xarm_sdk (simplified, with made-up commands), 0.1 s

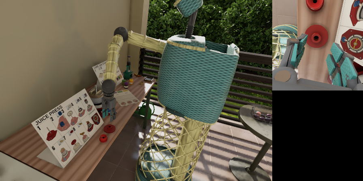R 427 348 111, 0 0 -100, 98 -17 0, 56. Base. Camera -11 1092 774, 29 -84 -47, -93 -37 8
arm.set_servo_cartesian([426.5, 347.8, 110.7, -179.9, 0.2, 80.0])
arm.set_gripper_position(426)
base.move(0.0, 0.0, 0.0)

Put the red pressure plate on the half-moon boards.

arm.set_servo_cartesian([422.1, 347.3, 87.6, -179.9, 0.3, 82.3])
